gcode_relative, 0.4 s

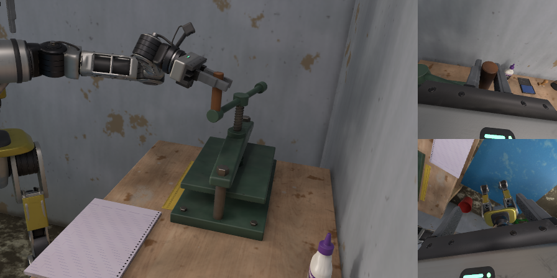R 339 30 481, 0 0 -100, 0 -100 0, 110. L 562 511 381, 71 65 -27, 67 -74 0, 24. Camera 1293 -4 624, -77 50 -40, 52 85 8

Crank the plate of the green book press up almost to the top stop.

T1 G91 G1 X0.0 Y0.1 Z0.0
T2 G91 G1 X60.0 Y75.5 Z0.8 A-0.1 B0.0 C2.2 S14.0
